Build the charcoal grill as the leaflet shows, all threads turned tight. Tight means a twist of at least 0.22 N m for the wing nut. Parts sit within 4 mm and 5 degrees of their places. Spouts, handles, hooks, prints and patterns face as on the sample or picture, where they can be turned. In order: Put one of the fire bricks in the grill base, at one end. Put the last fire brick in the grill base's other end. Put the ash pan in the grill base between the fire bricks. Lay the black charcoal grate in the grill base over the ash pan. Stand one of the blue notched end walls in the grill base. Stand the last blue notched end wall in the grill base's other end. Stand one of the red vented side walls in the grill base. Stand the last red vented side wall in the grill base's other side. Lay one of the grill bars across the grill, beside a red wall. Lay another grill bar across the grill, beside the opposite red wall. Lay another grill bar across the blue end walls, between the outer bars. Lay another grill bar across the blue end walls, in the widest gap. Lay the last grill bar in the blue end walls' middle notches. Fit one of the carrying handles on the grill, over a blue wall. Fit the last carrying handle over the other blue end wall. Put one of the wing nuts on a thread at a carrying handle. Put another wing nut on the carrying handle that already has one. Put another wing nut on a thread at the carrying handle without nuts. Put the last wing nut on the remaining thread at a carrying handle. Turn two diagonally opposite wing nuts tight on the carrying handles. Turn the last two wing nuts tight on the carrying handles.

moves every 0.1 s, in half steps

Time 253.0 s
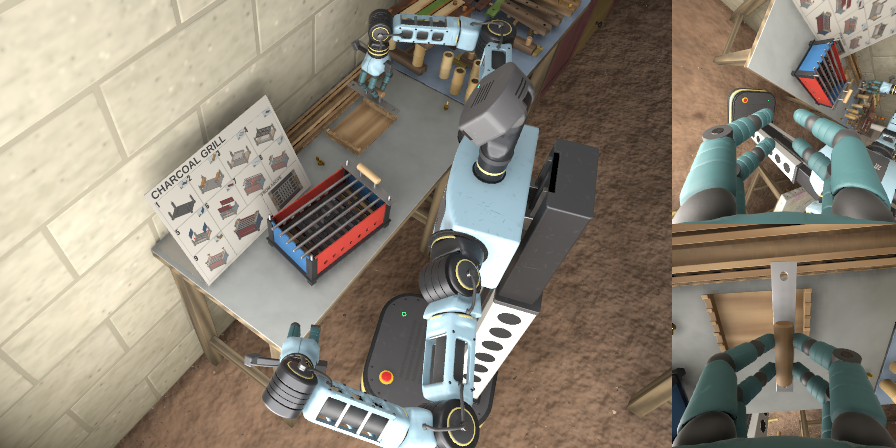C556 R534807574500600501567499574013t518486630i519515631m481515630r481486630e611754565 L492766356507577564509436576020t519518631i519482631m481482631r481518631e554762317

R406462387
R409460385500502500500
R414460383500504500500
R417460379
R420462376
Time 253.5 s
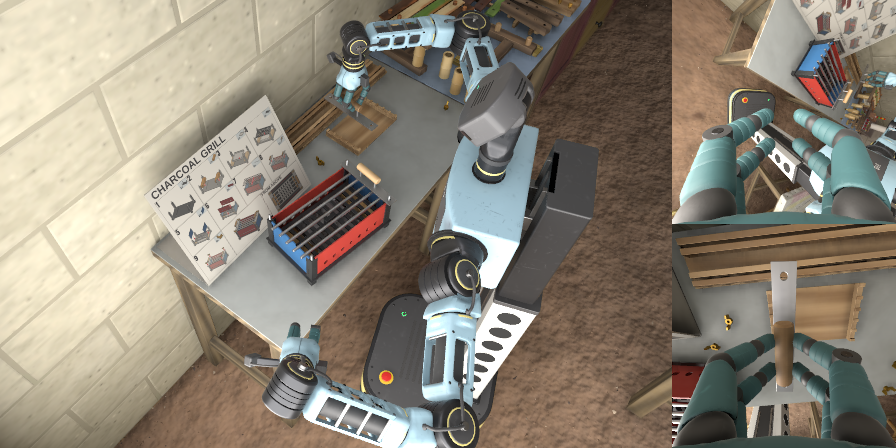C556 R517800552501600501568499573012t518486630i519515631m481515630r481486630e594749566 L492766355507577564509436576020t519518631i519482631m481482631r481518631e554762317

R425462373498502501500e397470482
R430462371e395466473
R435462368498502501500
R441462368499504502500
R446462365
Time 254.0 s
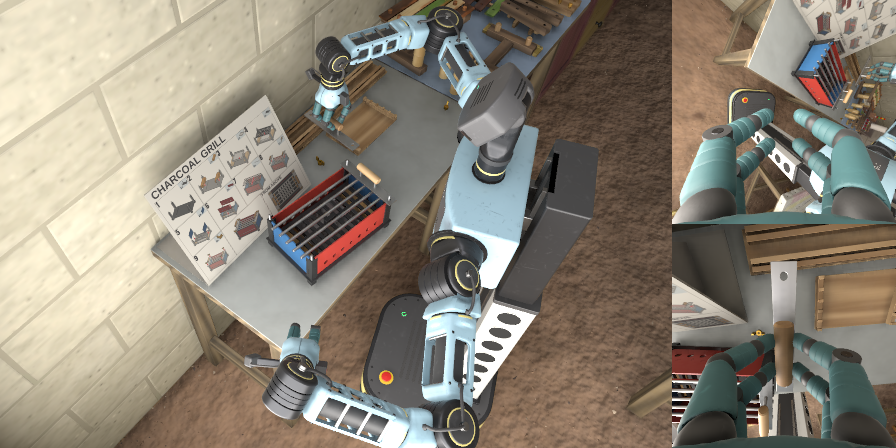C556 R503793527500600501569499572012t518486630i519515631m481515630r481486630e574743561 L492766355507577564509436576020t519518631i519482631m481482631r481518631e554762317

R451462362
R454462361
R459464358498502499500
R461464359e412470424
R463464358e415468414
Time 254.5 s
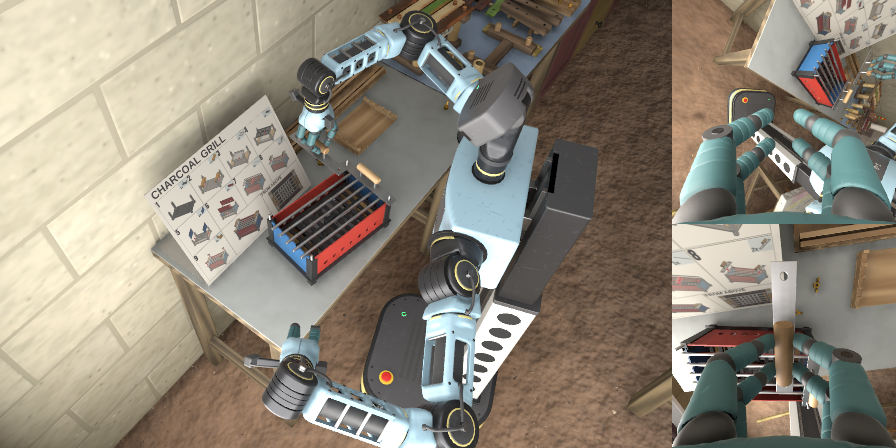C556 R494786500501600501570499571012t518486630i519515631m481515630r481486630e555738549 L492766355507577564509436576020t519518631i519482631m481482631r481518631e554762317

R465464358499504502500
R465464358
R465464358
R463464358499502502500
R463466358
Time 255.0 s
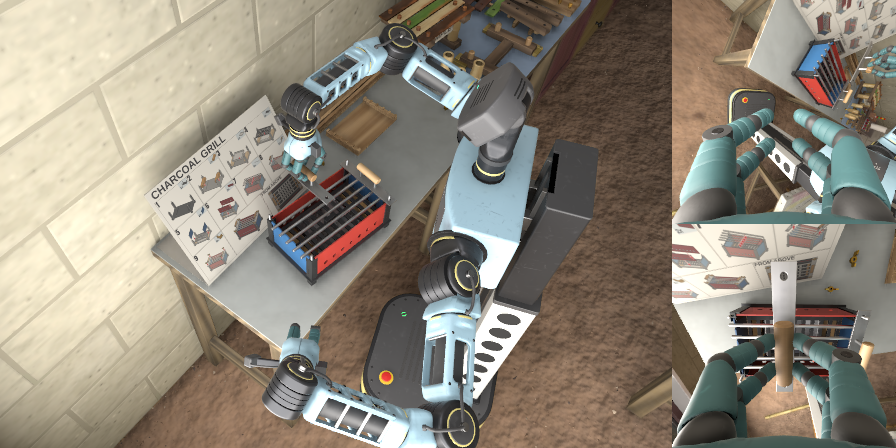C556 R487780472501600501572499570012t518486630i519515631m481515630r481486630e541733529 L492766355507577564509436576020t519518631i519482631m481482631r481518631e554762317

R463470358498502501500
R464482360498502501500
R470518376
R476556399499502502500
R486584435
